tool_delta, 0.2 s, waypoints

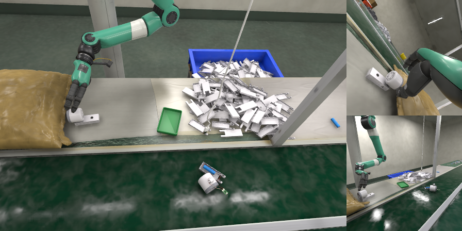R -349 680 563, -37 76 -54, 20 -51 -84, 76, tips 21 9 153, 30 106 155, 6 105 154. Camera 1532, 6 79 61, 100 -7 0

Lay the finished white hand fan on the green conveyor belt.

R509496523500500500489t500512500i500493500m500496500
